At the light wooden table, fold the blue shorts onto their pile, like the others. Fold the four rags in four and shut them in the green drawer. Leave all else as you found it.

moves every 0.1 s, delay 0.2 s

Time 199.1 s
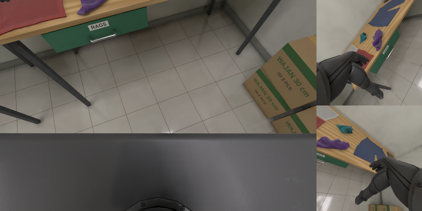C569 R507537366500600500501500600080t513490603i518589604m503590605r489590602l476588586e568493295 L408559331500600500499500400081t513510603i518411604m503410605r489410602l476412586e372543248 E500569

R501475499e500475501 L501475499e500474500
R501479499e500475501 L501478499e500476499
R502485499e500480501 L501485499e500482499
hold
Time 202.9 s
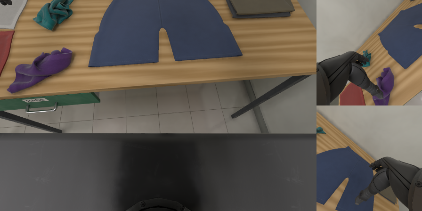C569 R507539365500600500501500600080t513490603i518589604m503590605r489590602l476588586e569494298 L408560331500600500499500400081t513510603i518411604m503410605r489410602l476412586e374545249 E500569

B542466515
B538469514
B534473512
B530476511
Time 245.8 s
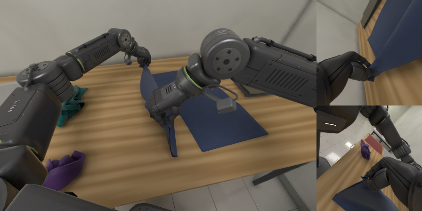C550 R505577301500600500401500489001t512527604i518540605m502541606r489539602l477540592e596552286 L483608405488595528408500460000t515461603i517448605m502456607r490459603l476457591e430563321 E514550

hold
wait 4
B502495500
B508484500
B515470500
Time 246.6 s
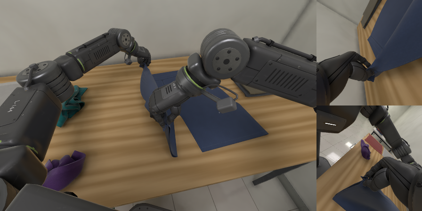C550 R505578302500600500401500489001t512527604i518540605m502541606r489539602l477540592e597552286 L483608405488595528408500460000t515461603i517448605m502456607r490459603l476457591e431563321 E514550

B521457500
B524450500
B525448500
B524451500
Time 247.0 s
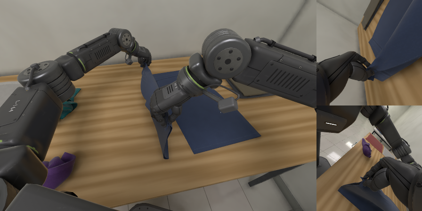C550 R506578302500600500401500489001t512527604i518540605m502541606r489539602l477540592e601552287 L484608406488595528408500460000t515461603i517448605m502456607r490459603l476457591e435563322 E514550

B520459501
L497499498 B514472501
B507486500
hold
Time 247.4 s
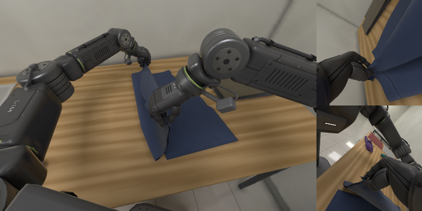C550 R504578301499600500401499489001t512527604i518540605m502541606r489539602l477540592e596552286 L483608405487595528408499460000t515461603i517448605m502456607r490459603l476457591e430563321 E514550

hold
hold
hold
hold
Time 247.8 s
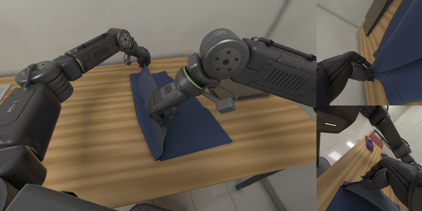C550 R505577301500600500401500489001t512527604i518540605m502541606r489539602l477540592e597552287 L483607405488595528408500460000t515461603i517448605m502456607r490459603l476457591e430563321 E514550

hold
hold
hold
hold
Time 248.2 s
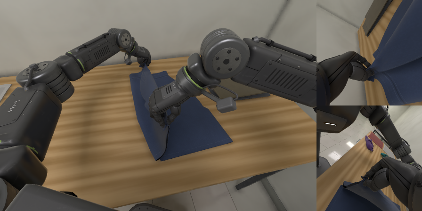C550 R505578301500600500401500489001t512527604i518540605m502541606r489539602l477540592e596552286 L483608405488595528408500460000t515461603i517448605m502456607r490459603l476457591e430563321 E514550

hold
hold
hold
hold
hold
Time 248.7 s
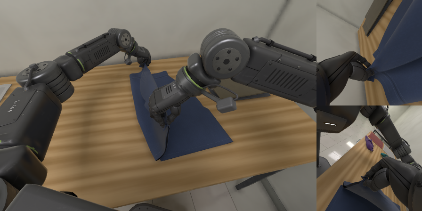C550 R505578301500600500401500489001t512527604i518540605m502541606r489539602l477540592e596552286 L483608405488595528408500460000t515461603i517448605m502456607r490459603l476457591e430563321 E514550

hold
R507502500 L502499499
R513504501 L504500500
R520507502 L506501501
R524509503 L507502501
R527512503e520504484 L507502501
R529514504e521499482 L507502502
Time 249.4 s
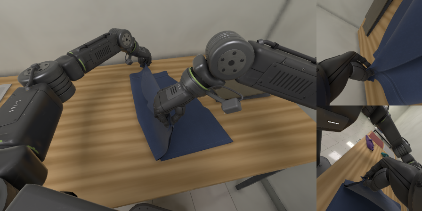C550 R509579302500600500401500489001t512527604i518540605m502541606r489539602l477540592e601554283 L484608406488595528408500460000t515461603i517448605m502456607r490459603l476457591e432564322 E514550

R531516504e522501480 L507503502
R531517505e519506481 L508503502
R532520504500500501500e519512479 L508504502501500500500
R531521504499499503500 L507504503
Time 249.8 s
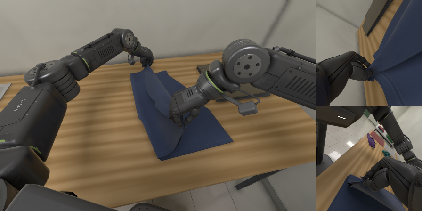C550 R519584304500600500401500489001t512527604i518540605m502541606r489539602l477540592e608554276 L487609407488595528408500460000t515461603i517448605m502456607r490459603l476457591e435564322 E514550

R531523504499498504500 L507505502
R531525504499498505500 L506506502501500501500
R529526505499498505500 L507506502502501501500
R528526504500499505500 L506506502
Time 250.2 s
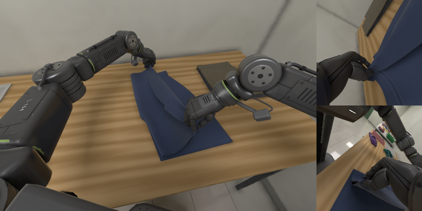C550 R530592306496600499401496487001t512527604i518540605m502541606r489540602l477540592e614561268 L489611408488595528408500460000t516460603i517447605m502456607r490459603l476457591e439565323 E514550

R525526504500499505500 L506506502502501500500
R523526503500499505500 L505506501502501500500
R521525503499499504500 L504505501
R519523502499499504500 L503505501501501501500
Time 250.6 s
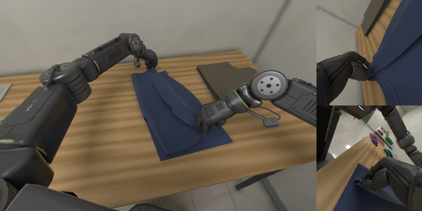C550 R539602308489599499402489485001t512527604i518540605m502541607r489540602l477540592e618567261 L492613409487594530408500462000t516460603i517447605m502457607r490459603l476457591e442566323 E514550

R516520502499499503500 L503504501
R512517501500499502500 L502503501
R507511500500499501500 L500501500501500500500
R503505499 Li500522491
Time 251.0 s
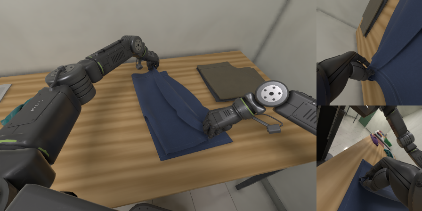C550 R546610309484599497403484484001t512527604i518540605m502541607r489540603l477540592e619571258 L493616410487594531407500463000t517459602i517446605m502457607r490459603l476457591e444567323 E514550

hold
hold
Lt500472479i504522491
hold
